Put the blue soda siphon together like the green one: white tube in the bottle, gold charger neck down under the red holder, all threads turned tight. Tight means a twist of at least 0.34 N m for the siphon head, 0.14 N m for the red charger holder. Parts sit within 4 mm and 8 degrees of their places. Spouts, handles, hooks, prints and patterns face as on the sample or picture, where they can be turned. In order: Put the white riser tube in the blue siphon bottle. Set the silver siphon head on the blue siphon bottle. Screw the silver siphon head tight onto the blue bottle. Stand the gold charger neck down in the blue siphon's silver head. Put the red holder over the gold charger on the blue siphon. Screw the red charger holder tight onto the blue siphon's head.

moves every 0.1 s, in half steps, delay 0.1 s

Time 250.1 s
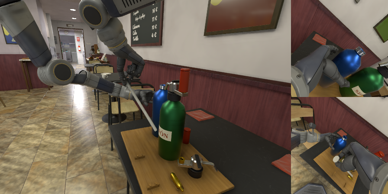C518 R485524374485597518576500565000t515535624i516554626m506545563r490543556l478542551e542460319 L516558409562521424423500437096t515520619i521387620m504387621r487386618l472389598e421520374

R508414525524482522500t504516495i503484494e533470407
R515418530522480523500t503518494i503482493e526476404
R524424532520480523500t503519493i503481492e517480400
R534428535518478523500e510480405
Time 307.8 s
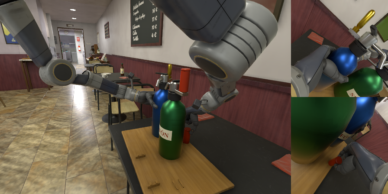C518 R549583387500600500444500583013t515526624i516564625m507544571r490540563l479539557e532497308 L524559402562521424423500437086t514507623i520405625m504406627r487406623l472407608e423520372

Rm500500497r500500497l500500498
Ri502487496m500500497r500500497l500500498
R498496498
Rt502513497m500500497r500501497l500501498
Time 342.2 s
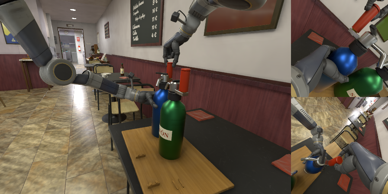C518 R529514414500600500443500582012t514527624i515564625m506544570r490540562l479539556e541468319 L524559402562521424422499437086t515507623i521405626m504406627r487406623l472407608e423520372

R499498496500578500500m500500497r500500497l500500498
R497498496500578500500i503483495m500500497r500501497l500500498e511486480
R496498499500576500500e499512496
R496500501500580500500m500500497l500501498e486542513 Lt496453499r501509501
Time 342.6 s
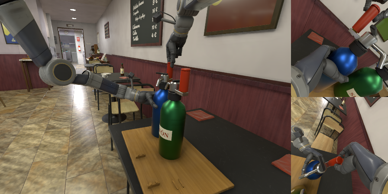C518 R530514414500600500496500600012t514527624i515564625m506544566r491541558l479540553e545466311 L524559402562521424422499437086t515507623i521405626m504406627r487406623l472407608e423520372

R496500501500592500500t502517495r499501498e471556533
R498500500500602500500
R498500498500606500500m500501499r499501499l500501499 Lr501507500
R498500498500608500500t502512497i501488496
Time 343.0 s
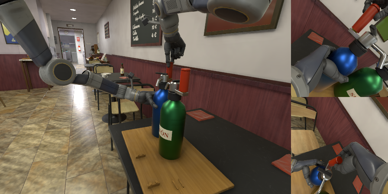C518 R529514414499600500562500578012t514527624i516564625m506544564r490542556l479541552e540474317 L524559402562521424423500437086t515507623i521405626m504406627r487406623l472407608e423520372

R498500500500610498500t500504499i500496499e443486591
R498498498498598498500t500499500i500501500m500499501r500500501l500499501
R495498497498556500500t500498500i500503500 Lt496453499r501508500
R497500496498504500500t501497500i501504500
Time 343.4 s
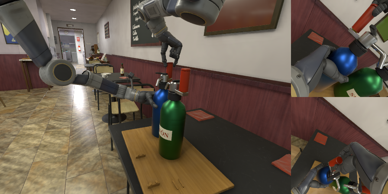C518 R529514414500600501599500516015t513525624i515566626m506544564r490542557l478541552e529472334 L524558402562520424422499437086t515507623i521405626m504406627r487406623l472407608e423520372

R501498496500450498500t501496500i500505500
R501500496500410500500m500500505r500500503l500500502e553508430
R499500494498394500500t501499500m500500506r500499504l501500503
R497498496500394500500m500500506r500499503l501499503e543508423
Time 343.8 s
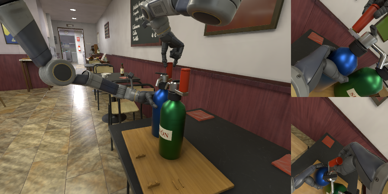C518 R530514414500600500582500557021t514521624i515571626m506543567r490542559l478540553e534473328 L524559402562521424422500437086t515507623i521405626m504406627r487406623l472407608e423520372

R498498498500400500500m500500505r501498504l501498503
R498500498500406500500m500500502l501498503e524496451
R498500500500412502500m500500502r500499503
R500498500502416502500m500501502l500500502
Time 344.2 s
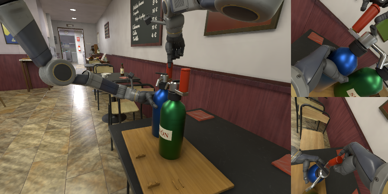C518 R529515414501600499522501598021t515522624i515572626m506543572r491539563l479538557e542474314 L524559402562521424423500437086t515507623i521405626m504406627r487406623l472407608e423520372

R498496500502416502500r500500502
R498498500500416500500r500501501e490496526
R498500498500416500500r500501501l500501501
R496496499502436500500
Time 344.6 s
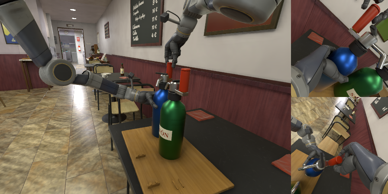C518 R530515414500600499459501591021t515522624i515572626m506544574r490540565l478538559e542474314 L524559402562521424423500437086t514507623i521405626m504406627r487406623l472407608e423520372

R494496499502470500500
hold
hold
Rt500501500i500499500
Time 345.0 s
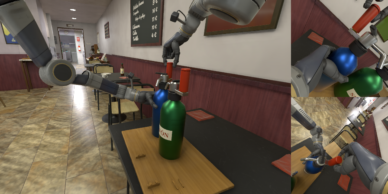C518 R529514414500600500441500581021t515522624i515572626m506544574r490540566l478539560e540474319 L524559402562521424423500437086t514507623i521405626m504406627r487406623l472407608e423520372

R498500498500504500500t500509500i500495500
R498500498500508500500t500511500
R497500496500508500500t500505500i500494500
R497498496500506500500t501500499i500497499
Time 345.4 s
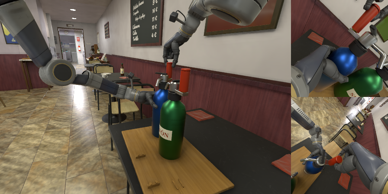C518 R529514414500600500444500583013t515528625i515569626m506544574r490540566l478539560e540474318 L524558402562521424423500437086t514507623i521405626m504406627r487406623l472407608e423520372

R498500498500506500500t501508498i501488497m500500499r500500499l501500499
R498500498500508500500t502519494i502481494m500500497r500500497l501500497
R498498498500516498500t503525492i503477492
R496498499500526500500m500500497r500500497l501500497
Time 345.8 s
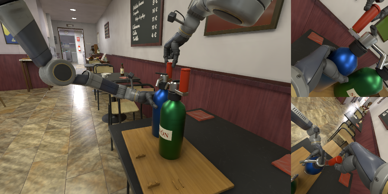C518 R529514414500600500449500586012t514528624i515565625m506544572r490540564l479539558e540475317 L524559402562521424423500437086t514507623i521405626m504406627r487406623l472407608e423520372

R498498498500548500500t504524492m500500497r500500497l501500498e511496480
R498498498500568500500i504478492m500500497l500500498
R498498498500576500500m500500497r500500497l500500498 Lr500509501
R496498499500578500500
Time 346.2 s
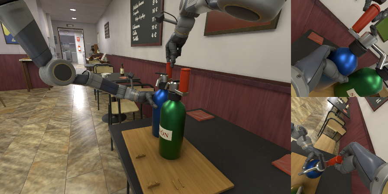C518 R530515414500600500487500599011t514529624i515565625m507544568r490540561l479539555e543474312 L524559402562521424423500437086t514507623i521405626m504406627r487406623l472407608e423520372

R496498499500578500500t503524492m500500497r500501497l500501498e498486514
R496498501502572500500
R496498501502546500500t504524492m500500497l500501498
Rt506524492r499501499
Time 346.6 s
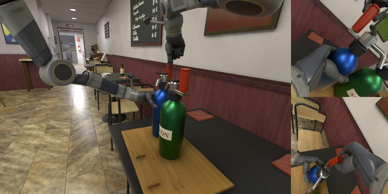C518 R529514414500600501540499592011t512529624i516565625m507544565r491541558l479540553e543472314 L524558402562520424423500437086t514507623i521405626m504406627r487406623l472407608e423520372

R500498498500504500500
Rt508524492m500501499r499501499l500501499
hold
hold
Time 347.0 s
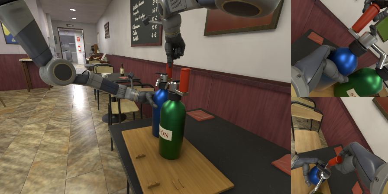C518 R529515414500600501544499590011t511529624i516565625m507545563r490542557l478541551e542472315 L524558402562520424422500437086t514507623i521405626m504406627r487406623l472407608e423520372

Rt509524492r500501499
R496498501 Lt498453499m501523496r501508500
hold
R498498500500500500500
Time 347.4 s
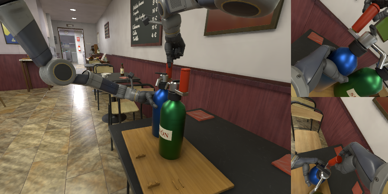C518 R529514414500600500544499590011t513529624i516565625m507545563r490543556l478542551e542472315 L524558402562520424422500437086t514507623i521405626m504406627r487406623l472407608e423520372

hold
hold
hold
R496498499500530500500t509534485i505468486e495490517
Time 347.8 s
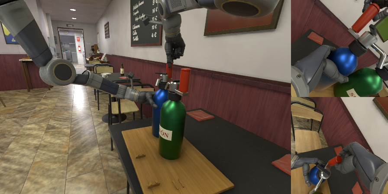C518 R529514414500600500543500590011t513529624i516565625m507545563r490543556l478542551e542472315 L524558402562520424422500437086t515507623i521405626m504406627r487406623l472407608e423520372

R496498499500558500500t510539481i506464482
R496498501500564500500t511540481i507463482
R498498500500560500500i507464482
R498498498500546498500t512538482i506465483
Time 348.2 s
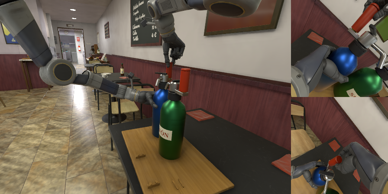C518 R529515414500600500574500567010t511529624i516564625m507545563r490543556l478542551e539471321 L524558402562520424422500437086t515507623i521405626m504406627r487406623l472407608e423520372

R498498498500530498500t511529489i504474490
R500496498500516500500t506510498i501491498
Rt503499500i499501500
Rt504498501i499502500
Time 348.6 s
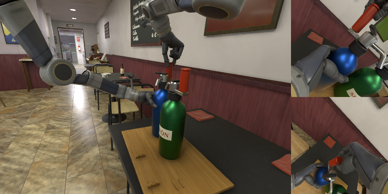C518 R529514414500600500585500553011t506529624i516564625m507545563r490543556l478542551e536471327 L524558402561520424422500437086t515507623i521405626m504406627r487406623l472407608e424520372

R498496498t504497500i499504500
Rt503497500i500504500
Rt505492500i500507500m500499505r500500503l500499504
Rt505493500i500505500m500500506r500499503l500499503
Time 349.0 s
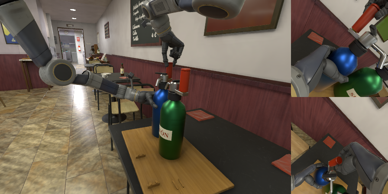C518 R529514414500600500585500552018t510524624i516569625m507545563r490543556l478542551e536471327 L524558402562520424422500437086t515507623i521405626m504406627r487406623l472407608e423520372

Rt504497500m500500506r500498507l501498506
Rt502497500i500504500m500500506r500499504l500499503 Lt498467502i500512501m500516498r500506500l501505502
Rt501489500i500512500m500499505r500500504l500500503 Lt499491502i500504501m500505500r500502500l500501500
R497496496r500500502l500500502e501490504 Lt500501500i500499500m500499500r500499500l500499500
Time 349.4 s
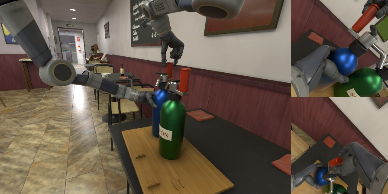C518 R529514414500600500585500552027t515518624i516575625m507544572r490541562l478540557e536470327 L524559402562521424423500437087t515508623i521405626m504406627r487406623l472407608e423520372

R497492496r500500502 Lt500501499i500498500m500498500r500497500l500498499
R500486498r500500502 Lt500501499i500497500m500496500r500496500l500497499
R498478498l501500501 Lt499504498i500496500m500495500r500494500l500496498
R498468498r500499501 Lt504512495i500485495m500484496r500485496l500485491
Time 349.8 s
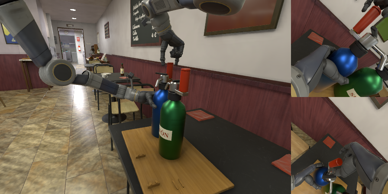C518 R529512414500600500585500552041t515508624i515585625m507544574r490541565l478539558e536469327 L524558402562521424423500437094t514512622i521402625m504403627r487402623l472406607e423520372

R498460498r500499501 Lt500514492m500486495r500486495
R498456498 L494498503t497508496l500488493
R498454498 L481498520t498501500m500496498
R498456498 L467498534t499497502r500498499
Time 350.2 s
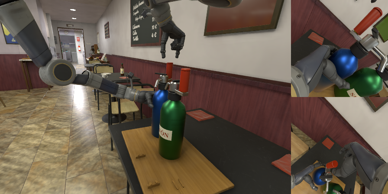C518 R529503414500600500585500552042t515508624i515585625m507544574r490540566l479539559e537465328 L523558403562520424423500437096t514524616i521388621m504388622r487388618l473393600e423520372

R498460498 L462500541t501495503l499497498
R498466498e499478506 L462500541t501497502
R498472498e499476506 L464498541
R500478498e499486504 L468498536
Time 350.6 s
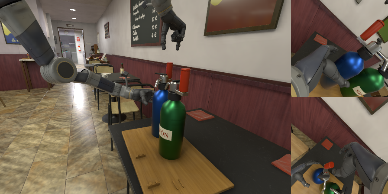C518 R529496414500600500585500552042t515508624i515585625m507544574r490540566l479539559e537461329 L516559412562520424423500437096t514520619i521387620m504387622r487386618l472389598e422519377

R500488498 L479498520
hold
hold
hold
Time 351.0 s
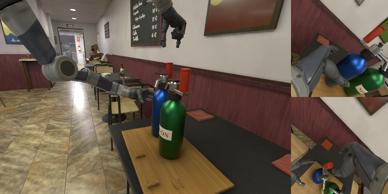C518 R529493414500600500585500552042t515508624i515585625m507544574r490540566l479539559e537459329 L511558417562520424423500437096t515520619i521387620m504387622r487386617l472389598e421518380

L500498498
hold
hold
hold
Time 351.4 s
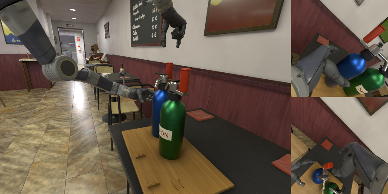C518 R529493414500600500585500552042t515508624i515585625m507544574r490540566l479539559e537459329 L512559417562520424423500437096t515520619i521387620m504387622r487386617l472389598e422518381

R499498496
hold
hold
hold
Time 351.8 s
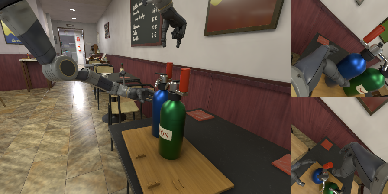C518 R529493414500600500585500552042t515508624i515585625m507544574r490540566l479539559e537459329 L512558417562520424423500437096t515520619i521387620m504387622r487386617l472389598e422518381

hold
hold
hold
hold
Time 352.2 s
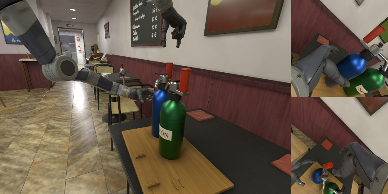C518 R529493414500600500585500552042t515508624i515585625m507544574r490540566l479539559e537459329 L512559417562520424423500437096t515520619i521387620m504387622r487386617l472389598e422518381

hold
hold
hold
hold
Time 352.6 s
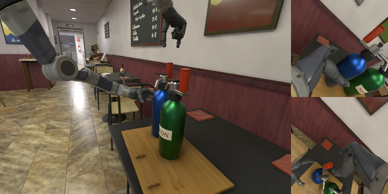C518 R529493414500600500585500552042t515508624i515585625m507544574r490540566l479539559e537459329 L512559417562520424423500437096t515520619i521387620m504387622r487386617l472389598e422518381

hold
hold
hold
hold
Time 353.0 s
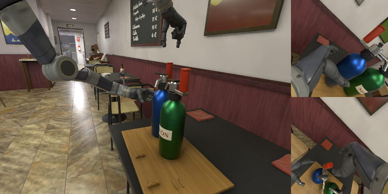C518 R529493414500600500585500552042t515508624i515585625m507544574r490540566l479539559e537459329 L512559417562520424423500437096t515520619i521387620m504387622r487386617l472389598e422518381

done
